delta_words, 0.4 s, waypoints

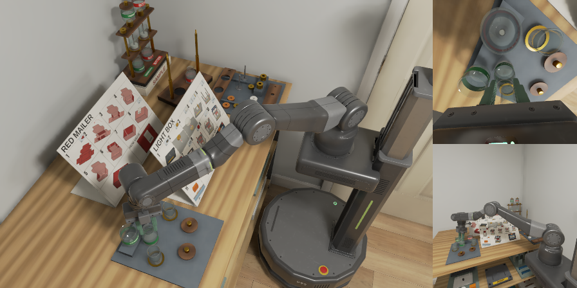R -223 1080 569, 5 99 -16, 96 0 29, 34. Base. Camera 1165, 0 76 65, 100 0 0

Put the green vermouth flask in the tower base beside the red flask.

R right 19 up 141 away 28 cw 4 close 33
